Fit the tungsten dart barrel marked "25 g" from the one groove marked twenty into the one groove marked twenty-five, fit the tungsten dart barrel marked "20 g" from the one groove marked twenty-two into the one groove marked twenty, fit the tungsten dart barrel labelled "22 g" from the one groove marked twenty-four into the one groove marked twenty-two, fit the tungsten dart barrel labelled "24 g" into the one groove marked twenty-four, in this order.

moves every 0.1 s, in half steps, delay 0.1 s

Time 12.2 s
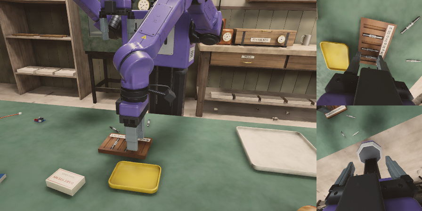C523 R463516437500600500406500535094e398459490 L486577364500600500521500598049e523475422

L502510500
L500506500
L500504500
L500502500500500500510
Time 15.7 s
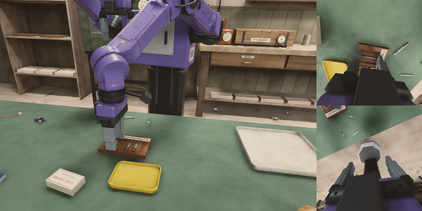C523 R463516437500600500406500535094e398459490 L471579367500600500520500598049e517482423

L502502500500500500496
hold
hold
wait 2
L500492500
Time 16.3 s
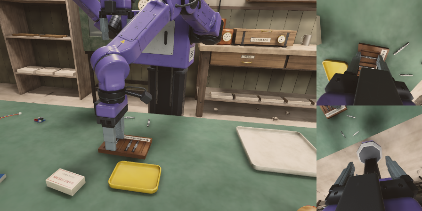C523 R463516437500600500406500535094e398459490 L471579367499600500520500598049e517482423

L502484500
L506468499
L513460498
L522472494
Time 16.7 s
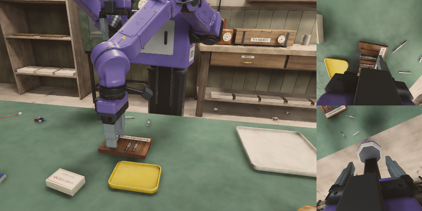C523 R463516437500600500406500535094e398459490 L472574367500600500520500598049e519478424

L527498495
L521516496
L511520498
L502514500
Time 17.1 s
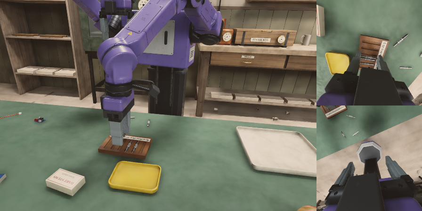C523 R463516437500600500406500535094e398459490 L476575366500600500520500598049e520477423

L500506500
hold
hold
L500506500
L498510500
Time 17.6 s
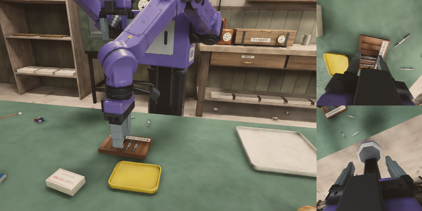C523 R463516437500600500406500535094e398459490 L476576366500600500520500598049e520478423

L498514500
L500512500
hold
L500504500500500500510
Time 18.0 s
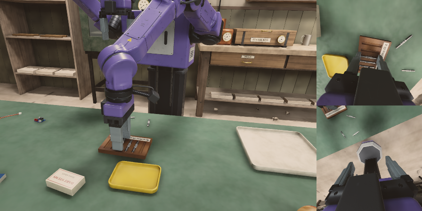C523 R463516437500600500406500535094e398459490 L476579366500600500520500598049e520480422

L500502500
hold
hold
hold
hold
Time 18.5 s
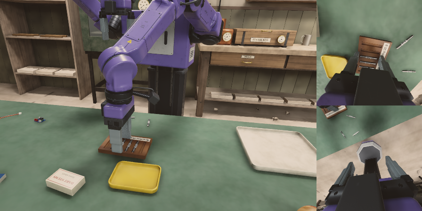C523 R463516437500600500406500535094e398459490 L476579366500600500520500598059e520480422

L500492500
L502482502500500500507
L505468513
L514462529500496500500
L526462554500494500500
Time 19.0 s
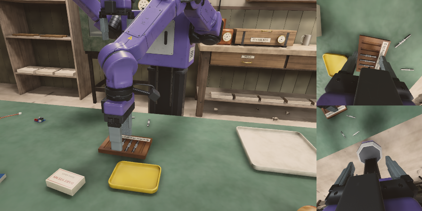C523 R463516437500600500406500535094e398459490 L476575367500600500520500598066e521475424

L536472577500492500500
L543484592500490500500
L544492595500490498500
L543500590502490498500
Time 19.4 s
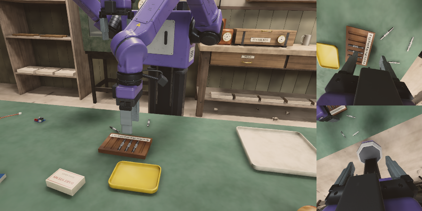C523 R463516437500600500406500535094e398459490 L483570382499600499514501599066e524460434

L539504581502492498500
L535508570502494500500
L529510561502494500500
L523516549
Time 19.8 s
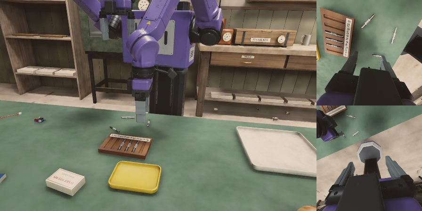C523 R463516437500600500406500535094e398459490 L490571395500600499509501600066e526454439

L517520536500496498500
L510522520
L504520509
L502514502
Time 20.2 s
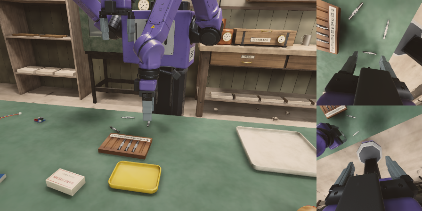C523 R463516437500600500406500535094e398459490 L493574402500600499507501600066e526453442

L502508500
hold
hold
hold
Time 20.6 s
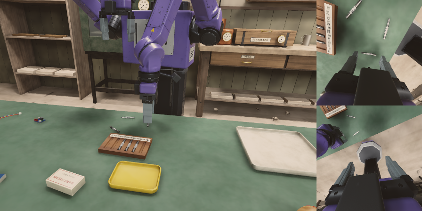C523 R463516437500600500406500535094e398459490 L493576403500600500507500600066e525454441

L498504500500498500500
L498510498
L498516498500498500500
L500518498500498500500e489512494
L500518498e489510496
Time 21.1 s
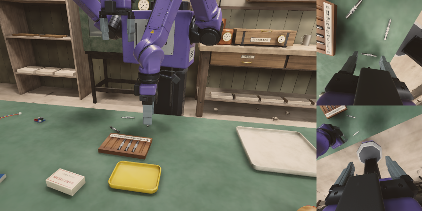C523 R463516437500600500406500535094e398459490 L493578402500600500505500600066e524455440

L500514500e493508494
L500510500e497506495
L500508500e496504497
Le498502498
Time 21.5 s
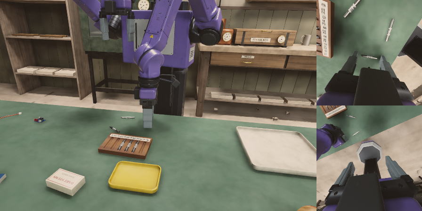C523 R463516437500600500406500535094e398459490 L493581402500600500505500600066e523457439

L500502500500498500480
hold
L500502500
hold
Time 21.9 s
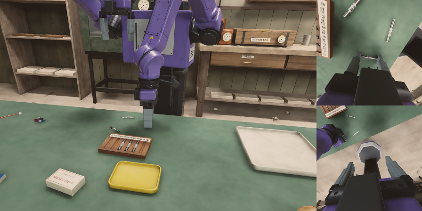C523 R463516437500600500406500535094e398459490 L493581402500600500504500600049e522457439

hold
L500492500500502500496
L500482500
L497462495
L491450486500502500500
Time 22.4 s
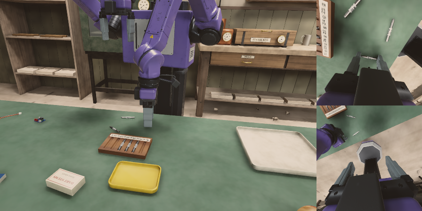C523 R463516437500600500406500535094e398459490 L493579402500600500505500600049e524455440

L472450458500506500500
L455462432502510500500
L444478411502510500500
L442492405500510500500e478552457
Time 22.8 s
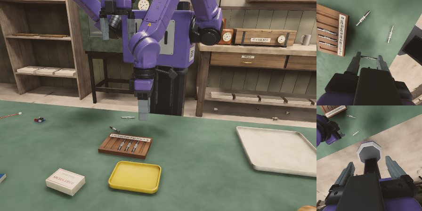C523 R463516438500600500406500535094e398459490 L488571395500600500508500600049e525455439

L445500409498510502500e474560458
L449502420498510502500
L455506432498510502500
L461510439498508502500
